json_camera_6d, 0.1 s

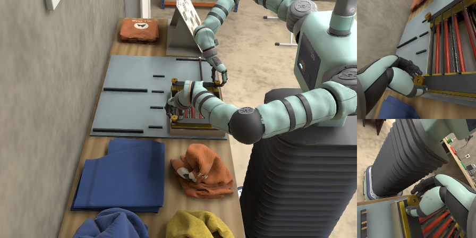R 167 -158 1483, -5 76 65, 65 52 -56, 27, tips 11 19 104, 21 59 105, 5 59 105. L -13 -5 1295, -3 76 65, 65 51 -56, 25, tips 14 -21 105, 21 -58 106, 6 -58 104. Base. Camera 927, 5 -75 -66
{"right": {"position": [0.167, -0.158, 1.483], "rotation": [0.756, -0.399, 0.518, 0.652, 0.516, -0.555], "gripper": 0.027, "thumb": [0.011, 0.019, 0.104], "index": [0.021, 0.059, 0.105], "middle": [0.005, 0.059, 0.105]}, "left": {"position": [-0.013, -0.005, 1.295], "rotation": [0.758, -0.404, 0.512, 0.651, 0.511, -0.561], "gripper": 0.025, "thumb": [0.014, -0.021, 0.105], "index": [0.021, -0.058, 0.106], "middle": [0.006, -0.058, 0.104]}, "base": [0.000, 0.000, 0.000]}

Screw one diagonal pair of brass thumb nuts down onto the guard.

{"right": {"position": [0.167, -0.158, 1.483], "rotation": [0.415, -0.580, 0.701, 0.908, 0.306, -0.285], "gripper": 0.027, "thumb": [0.012, 0.019, 0.104], "index": [0.020, 0.059, 0.105], "middle": [0.005, 0.058, 0.105]}, "left": {"position": [-0.014, -0.006, 1.295], "rotation": [0.416, -0.585, 0.696, 0.908, 0.302, -0.289], "gripper": 0.025, "thumb": [0.014, -0.021, 0.105], "index": [0.020, -0.058, 0.106], "middle": [0.005, -0.058, 0.104]}, "base": [0.000, 0.000, 0.000]}
